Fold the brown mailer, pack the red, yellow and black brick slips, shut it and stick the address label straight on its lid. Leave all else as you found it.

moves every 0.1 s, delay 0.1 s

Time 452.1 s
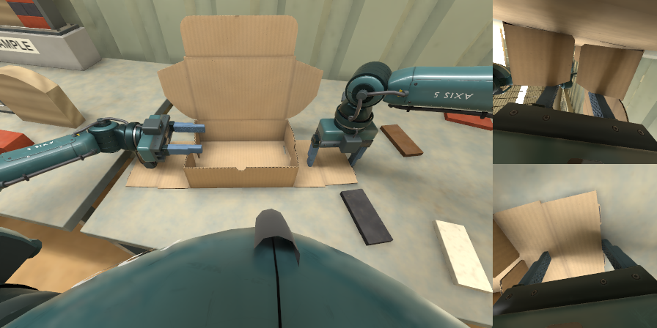C551 R555601332507600501600493501097e608526289 L476582335600504501499495600056e378561276 E506551

R496502501499500482500
R495502501500500482500e468491520
R494502501500500481492e465491520
R493503501499500482500e463494519
R492504500499500483500e464499517
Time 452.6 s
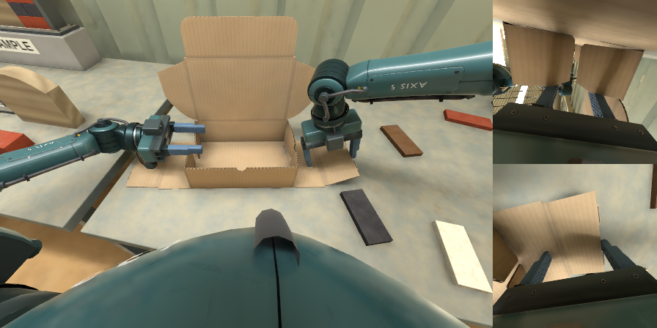C551 R554597332539592501592461501093e592520298 L477582335600504501499495600056e378561276 E506551

R493503500500500486504
R496497500499500504500
R501489501499500522496
R516485501500500528500
R528487501500500526500
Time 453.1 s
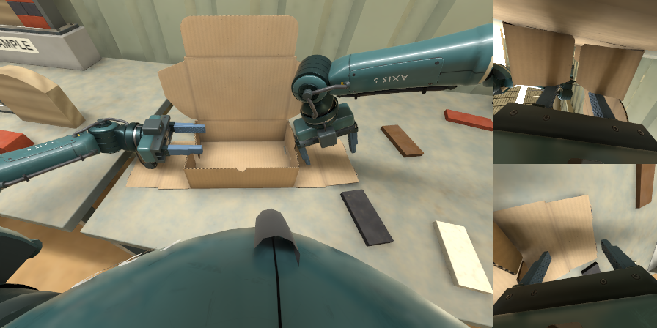C551 R554592331533594500594467501088e601518292 L477582335600504501499495600056e378561276 E506551

R520493502500500516500
R506499502
hold
R500501501
R503501501500500501460
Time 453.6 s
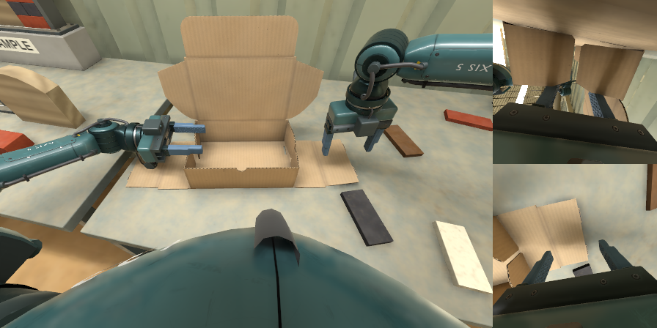C551 R561589332514599501599486501088e610520285 L477582335600504501499495600056e378561276 E506551

R517500501500501508460
R531501501499501514460
R530508500499500513460
R521515501500500508460
R510512502500500504460
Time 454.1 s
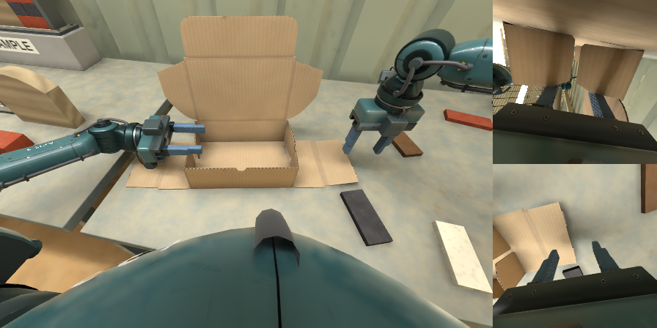C551 R572591331497600500600503501055e621526273 L476582335600504501499495600056e378561276 E506551

R503504502500500501460
R500501501500500500460
hold
hold
hold
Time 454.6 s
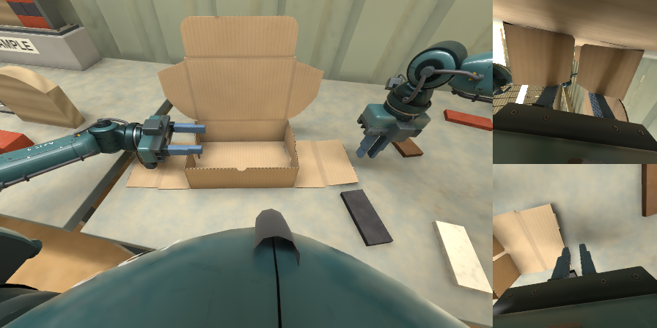C551 R574593331494600501600506501010e622527272 L477582335600504501499495600056e378561276 E506551

hold
R499504501
R496519502499500501500e498503504
R493533502499500502500
R491525501500500503500
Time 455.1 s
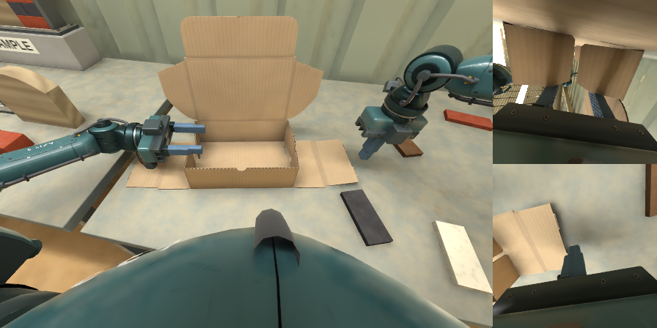C551 R573599331493600500600507501000e621529274 L477582335600504501499495600056e378561276 E506551

R489510501500500505500
R489501502500500511500
R489499502500500518500
R489497501500500524500
R488493501500500526500
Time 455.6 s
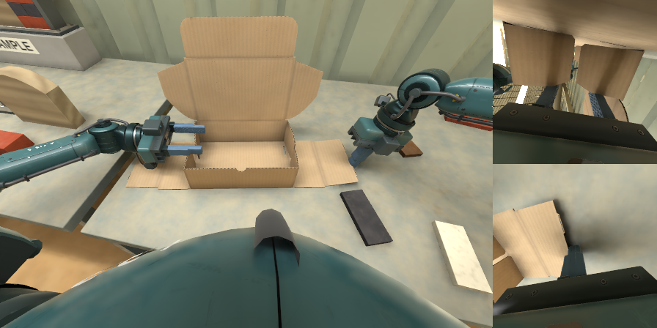C551 R568602331473596500596527501000e625534270 L476582335600504501499495600056e378561276 E506551

R487490501500500524500
R485488501500500520515
R483487501500500515500
R486486502500500510527
R483483501500500508500
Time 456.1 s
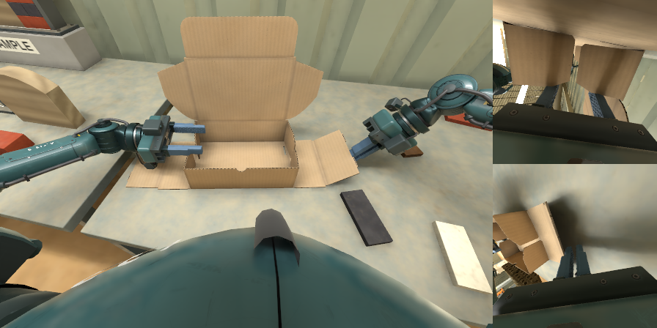C551 R563596331440580500580560500016e627539265 L477582335600504501499495600056e378561276 E506551

R478481500500500508529e500497502
R472480497500500507500e499495501
R468480493499500506526e499496502
R468484494499499507500e498498504
R470489497500499508516
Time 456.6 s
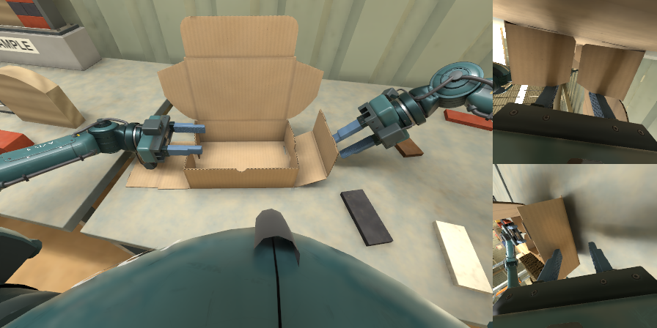C551 R549584329430571500571570500060e627537266 L477582335600504501499495600056e378561276 E506551

R470494500500499506500
R470496501500500503500
R481499501500500501500
hold
hold
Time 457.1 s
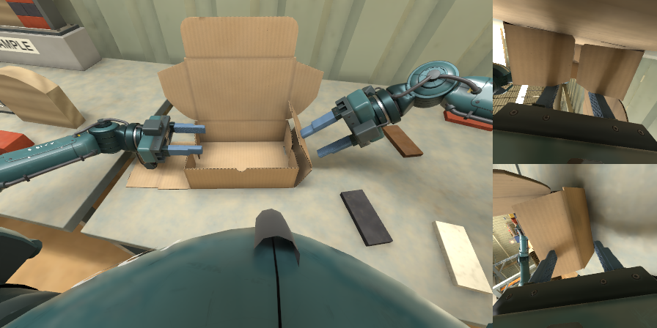C551 R536581329425566500566575501072e624538270 L477582335600504501499495600056e378561276 E506551

hold
R489503504502502497503
R478506508505505493500
R475507511507507486497e485477520
R479508511509509479491
